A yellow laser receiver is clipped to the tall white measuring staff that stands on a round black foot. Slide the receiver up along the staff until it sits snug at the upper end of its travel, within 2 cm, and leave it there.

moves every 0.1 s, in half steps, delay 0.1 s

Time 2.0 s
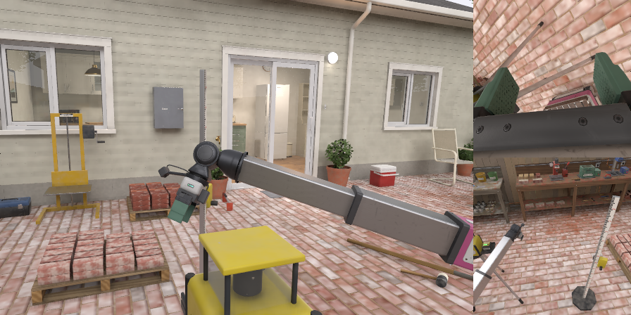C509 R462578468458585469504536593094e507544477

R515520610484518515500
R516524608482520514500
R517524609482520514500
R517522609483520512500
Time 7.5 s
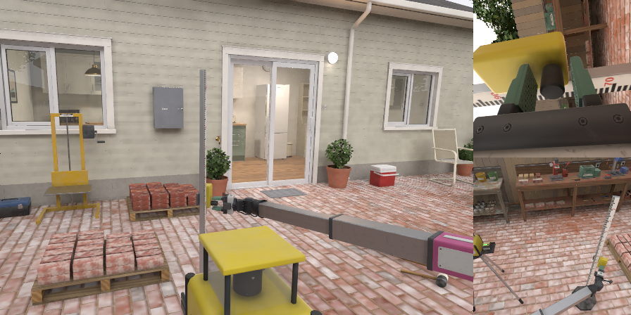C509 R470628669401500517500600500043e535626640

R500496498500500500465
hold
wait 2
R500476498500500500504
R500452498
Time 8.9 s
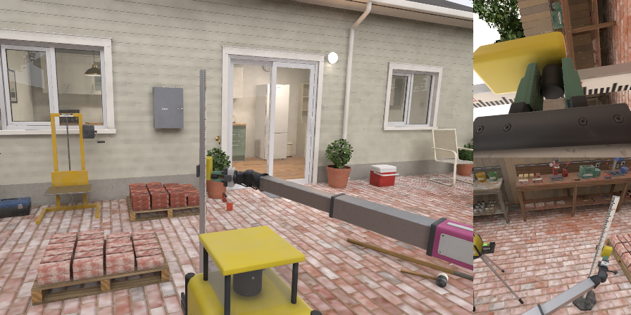C509 R470585668401500517500600500026e535587640

R498374500
R496374499
R496374499
R496374499
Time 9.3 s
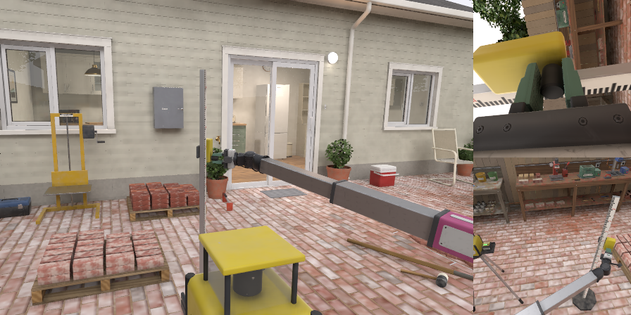C509 R470561668401500517500600500026e535564640

R496374499
R496372499
R496374501
R496376501
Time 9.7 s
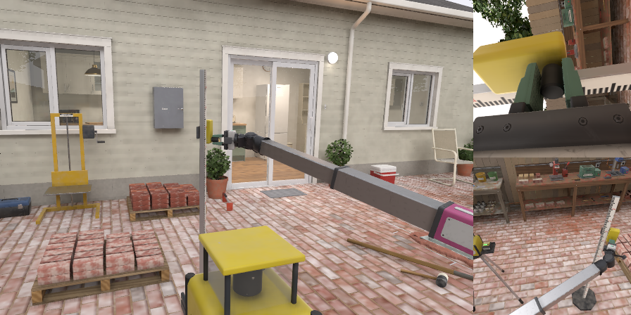C509 R470537668401500517500600500026e534542641

R496386501
R494400501
R494418501
R494436501
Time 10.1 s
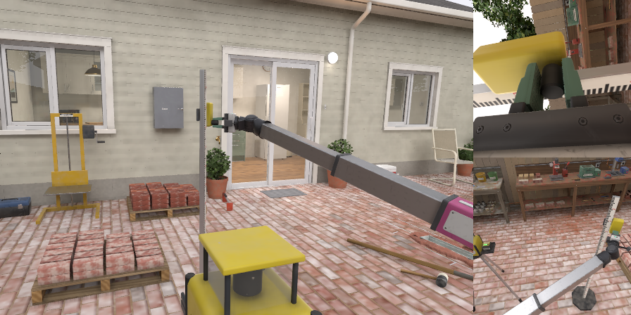C509 R470517668401500517500600500026e534524641

R494454501
R494468501
R494482501
hold
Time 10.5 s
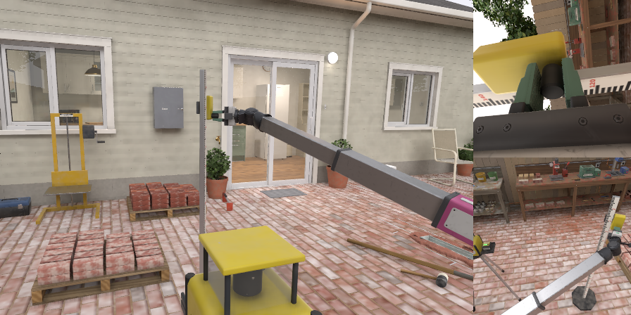C509 R470512668401500517500600500026e534519641

hold
R494490501500500500530
R498494500500500500540
R513494497500500500540
R536504496500500498540
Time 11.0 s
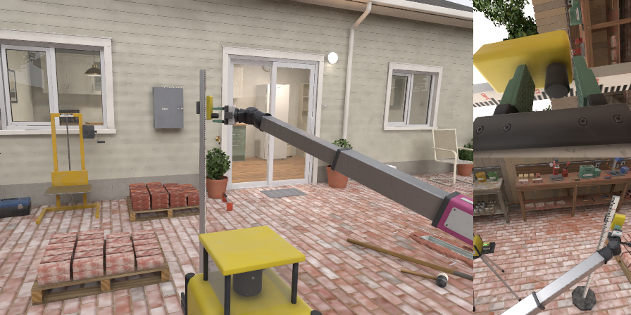C509 R471511668401500517500600500066e535519641

R572502490500500500528
R599500482
R612498477
R607498480
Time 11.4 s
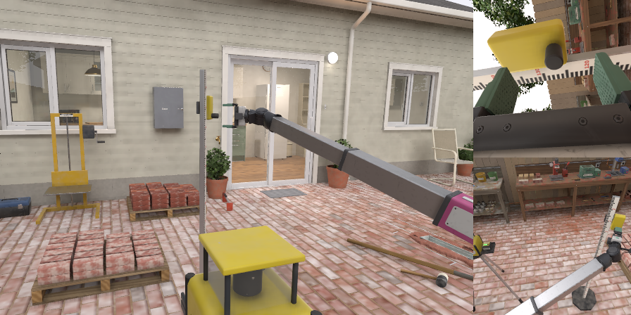C509 R489512665401500517500600499094e552520638

R584496483
R556496489
R526496494
hold
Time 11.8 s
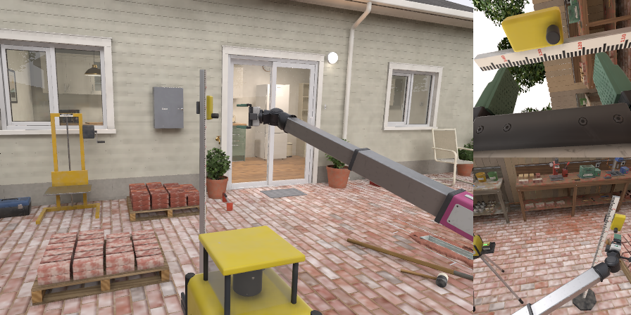C509 R501512663401500517500600500094e564520635

hold
hold
R501496496
hold
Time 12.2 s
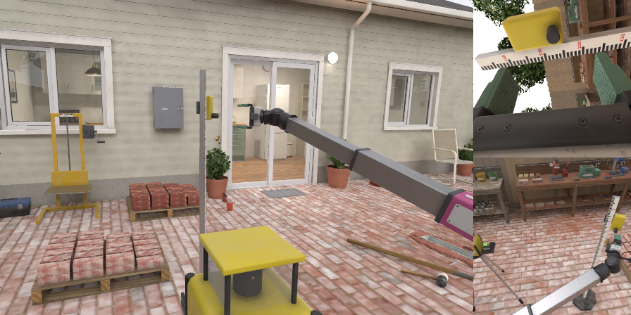C509 R501512663401500517500600500094e564520635

hold
R499496498
hold
hold
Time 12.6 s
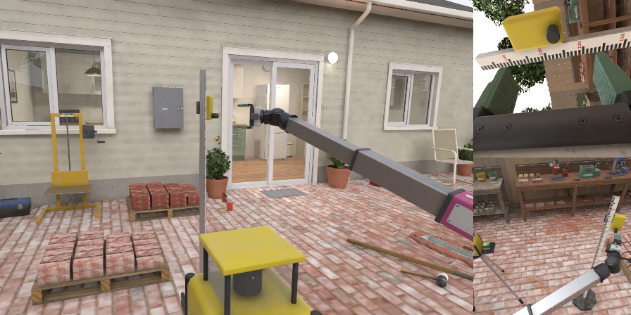C509 R501512663401500517500600500094e564520635

done
